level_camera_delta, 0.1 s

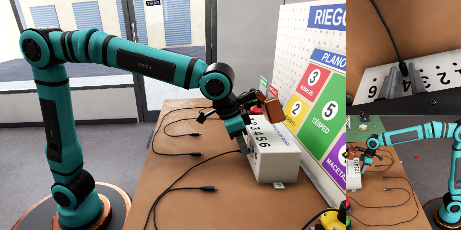R 184 373 570, 35 94 -3, 7 0 100, 22. Camera 425, -3 40 92, 100 8 0

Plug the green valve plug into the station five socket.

R496493501500500500500
